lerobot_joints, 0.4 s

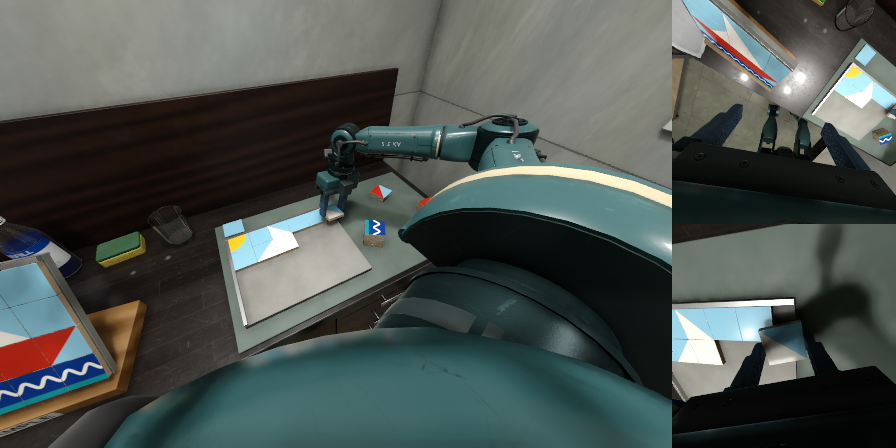R joints 67 74 -77 97 -89 74 29, 441 -391 59, 7 17 -98, -13 -97 -18, 54. L joints 122 27 -94 82 -63 105 -122, 462 122 375, 0 0 -100, 1 -100 0, 110. Torso joints 441. Base. Head -45 46. Camera 86 -57 500, 49 -49 -72, -70 -71 0
{"right_j1.pos": 67.1, "right_j2.pos": 74.3, "right_j3.pos": -77.4, "right_j4.pos": 97.0, "right_j5.pos": -89.2, "right_j6.pos": 74.2, "right_j7.pos": 28.7, "right_grip.pos": 49, "left_j1.pos": 122.1, "left_j2.pos": 27.2, "left_j3.pos": -93.5, "left_j4.pos": 81.5, "left_j5.pos": -62.8, "left_j6.pos": 105.2, "left_j7.pos": -122.5, "left_grip.pos": 100, "t1.pos": 441.2, "forward.pos": 0.0, "left.pos": 0.0, "turn_left.pos": 0.0, "pan.pos": -44.6, "tilt.pos": 46.0}

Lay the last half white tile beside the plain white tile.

{"right_j1.pos": 72.2, "right_j2.pos": 64.3, "right_j3.pos": -82.0, "right_j4.pos": 106.4, "right_j5.pos": -99.7, "right_j6.pos": 83.7, "right_j7.pos": 57.2, "right_grip.pos": 41, "left_j1.pos": 122.2, "left_j2.pos": 27.1, "left_j3.pos": -93.5, "left_j4.pos": 81.4, "left_j5.pos": -62.7, "left_j6.pos": 105.3, "left_j7.pos": -122.4, "left_grip.pos": 100, "t1.pos": 440.3, "forward.pos": -0.2, "left.pos": 0.0, "turn_left.pos": 0.0, "pan.pos": -44.6, "tilt.pos": 46.0}
